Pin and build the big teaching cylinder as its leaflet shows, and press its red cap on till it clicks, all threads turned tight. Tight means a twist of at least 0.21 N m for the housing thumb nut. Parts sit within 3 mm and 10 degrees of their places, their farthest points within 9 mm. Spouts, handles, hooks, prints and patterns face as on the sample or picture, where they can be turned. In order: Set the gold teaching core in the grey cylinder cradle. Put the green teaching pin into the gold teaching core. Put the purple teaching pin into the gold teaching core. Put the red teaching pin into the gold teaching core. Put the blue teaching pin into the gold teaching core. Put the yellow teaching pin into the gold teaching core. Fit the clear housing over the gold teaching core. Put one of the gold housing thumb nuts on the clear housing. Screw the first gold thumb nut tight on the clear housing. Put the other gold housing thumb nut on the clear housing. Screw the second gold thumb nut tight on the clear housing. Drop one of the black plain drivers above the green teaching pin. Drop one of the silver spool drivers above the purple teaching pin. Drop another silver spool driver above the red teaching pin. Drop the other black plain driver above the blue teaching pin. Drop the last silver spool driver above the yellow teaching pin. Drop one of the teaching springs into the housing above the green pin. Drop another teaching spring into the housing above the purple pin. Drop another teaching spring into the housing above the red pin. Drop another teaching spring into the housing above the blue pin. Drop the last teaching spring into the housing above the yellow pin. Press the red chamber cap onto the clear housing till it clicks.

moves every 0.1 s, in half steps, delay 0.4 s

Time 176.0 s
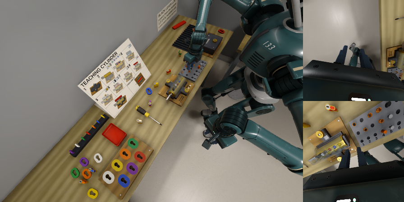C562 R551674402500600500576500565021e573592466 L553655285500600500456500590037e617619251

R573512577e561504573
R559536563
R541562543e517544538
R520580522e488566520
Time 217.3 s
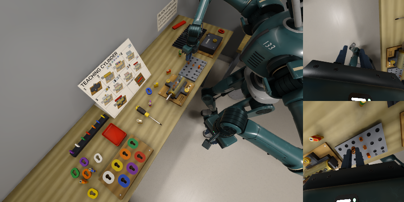C562 R552682429501600500577499564012e584602491 L553655285500600500456500590037e617619251

R452498401
R450500399
R452502401
R454500401
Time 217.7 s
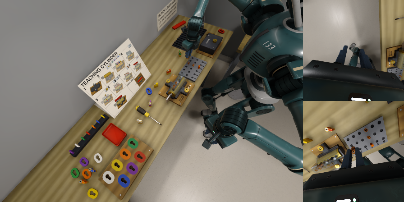C562 R547668417501600502577498564012e582594483 L553655285500600500456500590037e616619251

R456504407
R460508419498500502500
R473518448
R486524476
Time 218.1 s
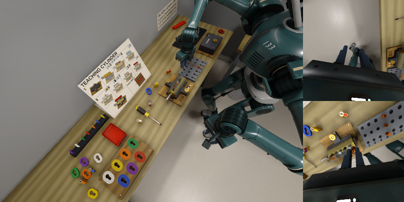C562 R537668396501600502577498564012e571595463 L553655285500600500456500590037e616619251

R494518494
hold
R500502500
hold
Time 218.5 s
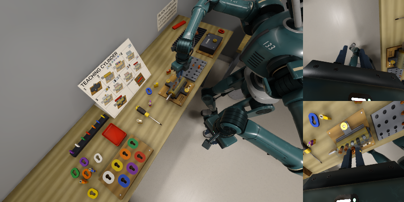C562 R530670382501600501577499564012e566600446 L552655285500600500456500590037e616619251

hold
R500504502
R500508502
R500512500
R500512500
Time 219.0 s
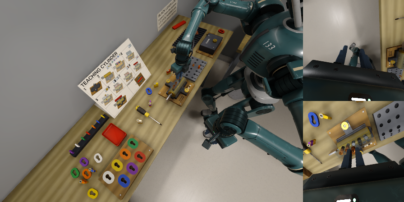C562 R529672382500600501577499564012e566601445 L553655285500600500456500590037e617619251

R500512500
R500510500
R500510500
R500512500
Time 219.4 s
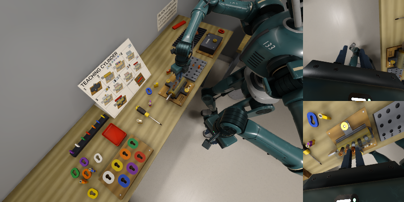C562 R529673382500600501577499564012e566602445 L553655285500600500456500590037e617619251

R500512500
R500510500500500500510
R500506500500500500509
hold
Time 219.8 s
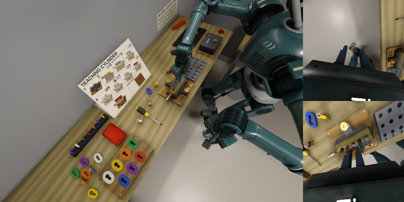C562 R529675382500600501577499564012e565603445 L553655285500600500456500590037e617619251

hold
hold
hold
R504488504
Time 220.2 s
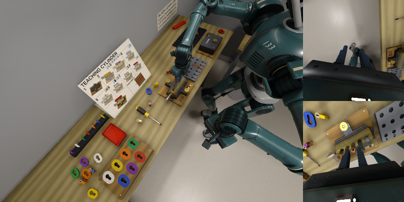C562 R529677382500600501577499564021e565604445 L553655285500600500456500590037e617619251

R510476514
R527478540e513468548
R545490565
R558496581
R562498585
R562500587
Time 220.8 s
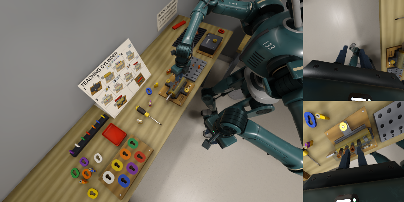C562 R530675383500600501577499564021e566602446 L552655285500600500456500590037e617619251

R564502589
R562500587
R562502587
R560508587
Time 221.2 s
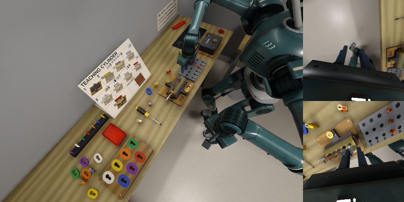C562 R541673398500600501577500564021e571596463 L552655285500600500456500590037e617618251

R558516583
R545538565e541516553
R531562543
R514578520
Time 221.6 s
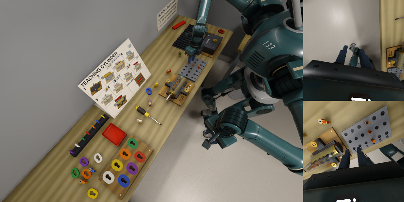C562 R553674414500600500577500564021e580595482 L553655285500600500456500590037e617618251

R504580508
R500566502
R498544500
R498522500
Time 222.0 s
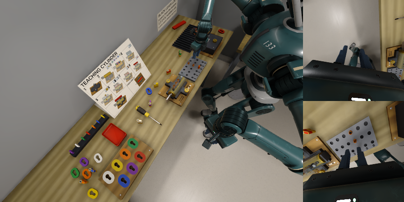C562 R565681430500600500577500564021e589598494 L553655285500600500456500590037e617618251

hold
R500500498
hold
hold
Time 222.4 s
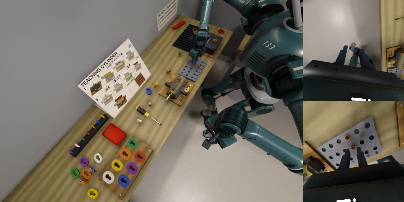C562 R565695431501600501577499564021e586605494 L552655285500600500456500590037e617618251

hold
R502502498
R502508498
R502514498
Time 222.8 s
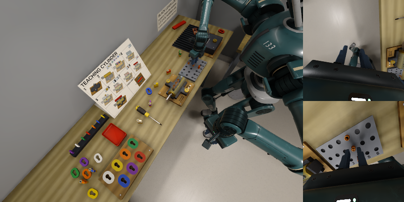C562 R565696431501600501577499564021e585606493 L553655285500600500456500590037e617618251

R500518500
R500520500e494504496
R500516500
R500510500
hold
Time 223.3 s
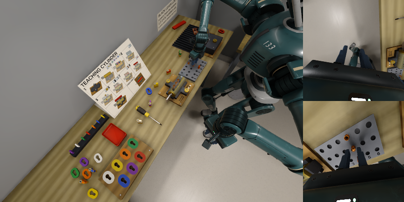C562 R566698430501600501577499564021e585607493 L553655285500600500456500590037e617618251

hold
R500500500500500500479
hold
hold
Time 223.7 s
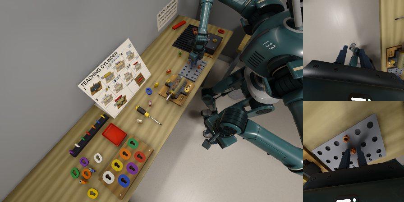C562 R566701430501600501577499564021e584608492 L552655285500600500456500590037e617618251

hold
hold
hold
R500486500
R500470500
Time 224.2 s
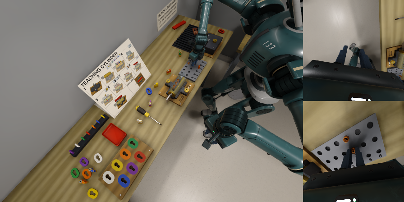C562 R566701430501600501577499564012e584608492 L553655285500600500456500590037e617618251

R500442500
R500420500
R500402500e530448511
R500396496
R486402476
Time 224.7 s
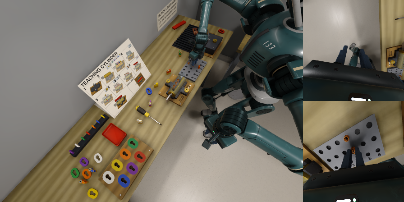C562 R566699430501600501577499564012e585606493 L552655285500600500456500590037e617618251

R467420453500498500500
R449452429
R440480415
R436498409
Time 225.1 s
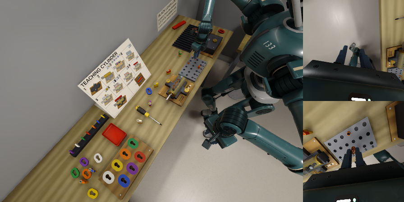C562 R565679430500600501577499564012e591597495 L553655285500600500456500590037e617618251

R434500409e446500407
R432500407
R434502411
R438504415
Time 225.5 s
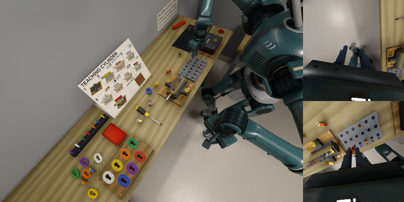C562 R556667417501600501576499565012e583591483 L553655285500600500456500590037e617618251

R445508425
R463518453
R480526476
R492520494
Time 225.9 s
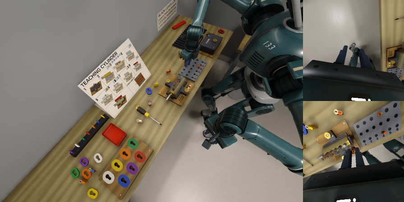C562 R542667398501600501576499565012e572593463 L553655285500600500456500590037e617618251

hold
hold
hold
hold
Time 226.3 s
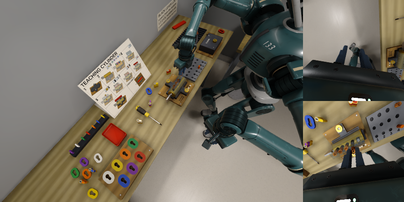C562 R534669387501600501576499565012e567597451 L552655285500600500456500590037e617618251

R498504502
R498508504
R498510504
R498508502
R500508500
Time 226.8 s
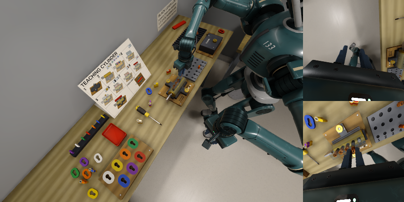C562 R533671387500600501576499565012e567598451 L552655285500600500456500590037e617618251

R500510498
R500512500
R500512500
R500510500
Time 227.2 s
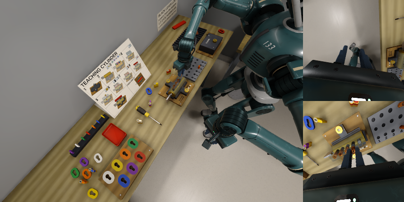C562 R533673387500600501576499565012e567598451 L553655285500600500456500590037e617618251

R500510500
R500510500
R500508502500500500510
R500506502500500500509
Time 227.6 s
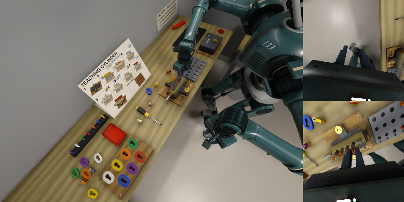C562 R533675387500600501576500565012e567599451 L552655285500600500456500590037e617618251

R500502500
hold
hold
hold
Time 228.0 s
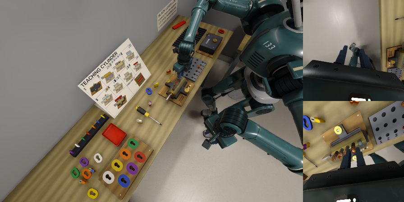C562 R533677387500600501576499565020e566600451 L553655285500600500456500590037e617618251

R504486508
R508476520
R523480550
R537492579
R546498597
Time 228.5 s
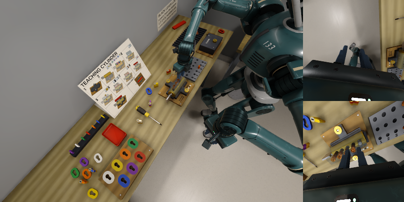C562 R533677387500600501576499565021e566601451 L553655285500600500456500590037e617618251

R548498601
R548500601e548486591
R548500603502500498500
R548502601
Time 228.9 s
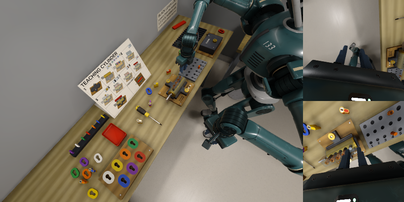C562 R539674400500600501576500565021e570597461 L552655285500600500456500590037e617618251

R548510599
R537534579
R525560558
R513580530
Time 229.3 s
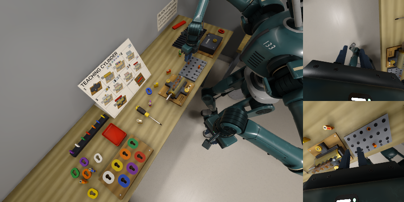C562 R549674421500600501576499565021e580594481 L553655285500600500456500590037e617618251

R506584512e484536496
R500570502500502500500e480528488
R498548500e486518492
R500524500
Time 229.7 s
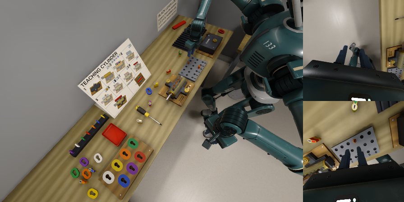C562 R557682436501600501576499565021e590599496 L553655285500600500456500590037e617618251

hold
hold
hold
R500508500
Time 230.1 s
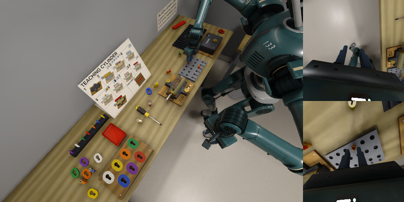C562 R557695436501600501577499564021e587605495 L552655285500600500456500590037e617618251

R502516500e498518502
R502522500e498528504
R500520500e498526504
R498514500e496516498
R498510500e496508496
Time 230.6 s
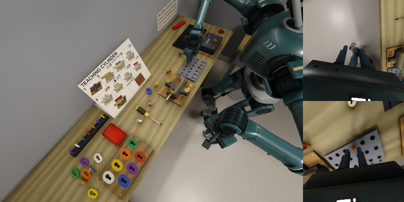C562 R557696436501600501577499564021e587606495 L553655285500600500456500590037e617618251

Re498504498
hold
hold
R500500500500500500479
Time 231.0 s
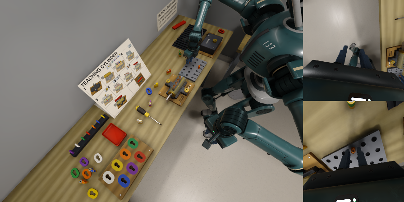C562 R558700436501600501577499564021e586610495 L552655285500600500456500590037e617618251

hold
hold
hold
hold
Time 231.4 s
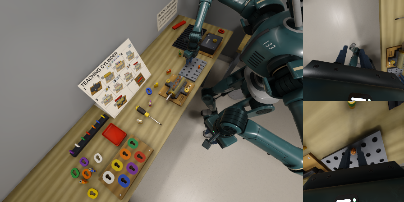C562 R557701436501600501577499564021e586611495 L553655285500600500456500590037e617618251

hold
R502488500
R502472500
R500448500
R500428500
R502408500
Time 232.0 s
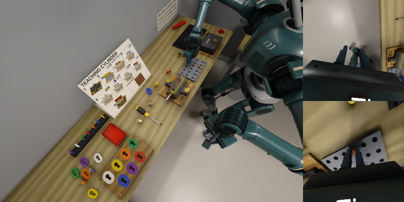C562 R557701436501600501577499564012e586611495 L553655285500600500456500590037e617618251

R500400496
R494400482e508452488
R483412464
R471444437
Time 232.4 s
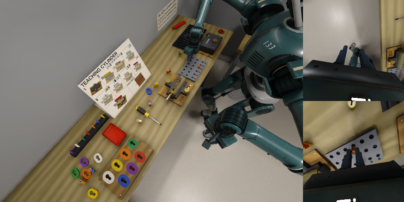C562 R558691436501600501577499564012e589606497 L552655285500600500456500590037e617618251

R462474415
R458494405500498500500
R456498403
R456500403
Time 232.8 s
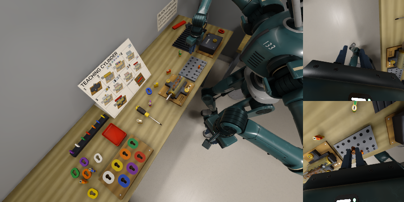C562 R557673434501600501577499564012e591597495 L553655285500600500456500590037e617619251

R456502405e454500407
R460504409
R465508421
R477518448
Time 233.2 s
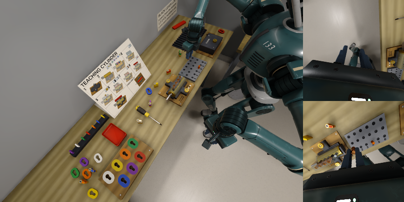C562 R547667414501600501576498565012e578595479 L552655285500600500456500590037e616619251

R488524476
R496518496
hold
hold
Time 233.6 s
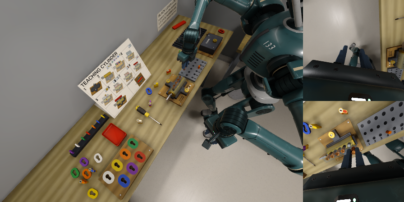C562 R539668395501600501576498565012e570596460 L552655285500600500456500590037e617618251

hold
hold
R498504502
R498508502
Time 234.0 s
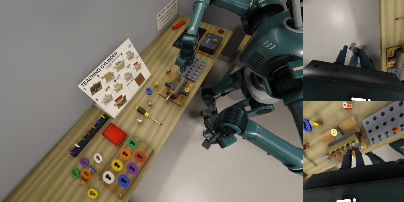C562 R537671392500600501576499565012e568598457 L553655285500600500456500590037e617618251

R498510502
R500508502
R500510500
R500510500
R500512500
R500512502
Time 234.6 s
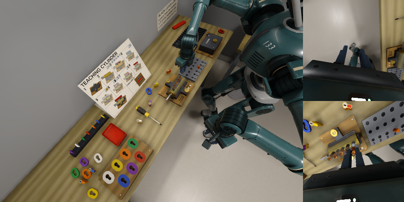C562 R537672393500600501576499565012e568598457 L553655285500600500456500590037e617618251

R500512502
R500510502
R500510502
R500508502502500500510
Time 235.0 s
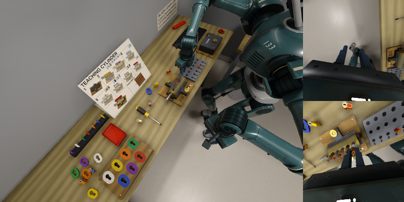C562 R537674393500600501576499565012e568599457 L553655285500600500456500590037e617618251

R500504502502500500509
R500500498500500500500
hold
hold
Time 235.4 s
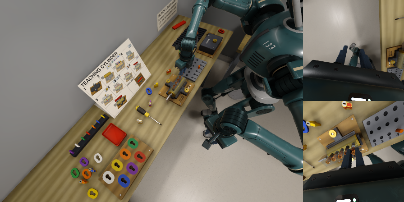C562 R537677393500600501576499565012e568600457 L553655285500600500456500590037e617618251

R500500500
hold
hold
R500484504
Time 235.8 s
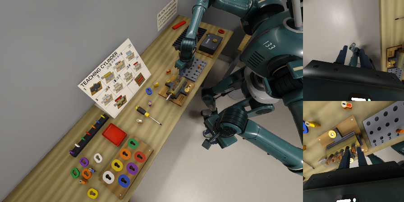C562 R537677393500600501576499565021e567601457 L552655285500600500456500590037e617618251

R502468514500496500535
R505468550500486500500
R510480586500476500500
R510490610500472500500
R512496614502470500500
R512500616502468500500
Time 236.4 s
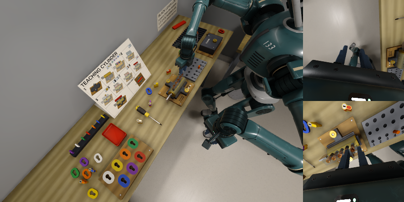C562 R537673395500600501575499566028e568599458 L552655285500600500456500590037e617618251

R512500616502468500500e556504587
R512500616502470500500e562508583
R512500616502470500500e565510577
R510500614502470500500
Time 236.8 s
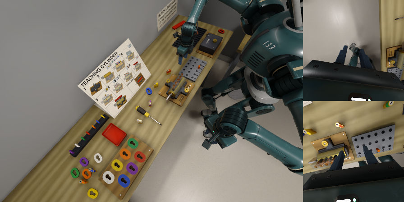C562 R540671417500600501559499580056e576598477 L552655285500600500456500590037e617618251

R510500614502468500500
R512500614502468500500
R512500616502470500500
R512500618502470500500
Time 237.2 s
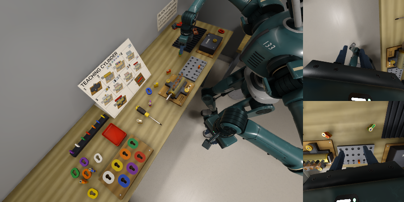C562 R543671442500600502540498592056e589600494 L553655285500600500456500590037e617619251

R512500616502468500500e567520537
R510500614502468500500e561516529
R510500614502468500500e554518523
R512500614502470500500e550520519
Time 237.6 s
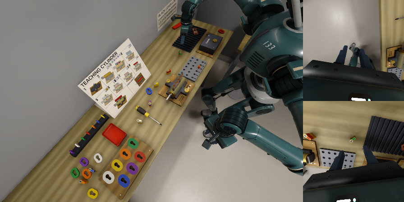C562 R545671466499600502519498598056e604605507 L553655285500600500456500590037e617619251

R512500616502470500500
R512498616502468500500
R512500614502468500500
R512500614502468500500
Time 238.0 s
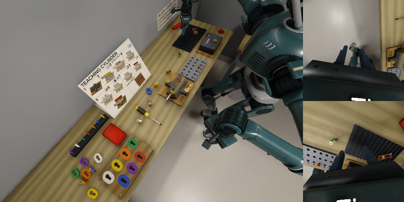C562 R548671490499600502496498600056e617609514 L553655285500600500456500590037e617618251

R510500616502468500500
R510500616502468500500
R512500616502468500500
R512502614502468500500e488490496
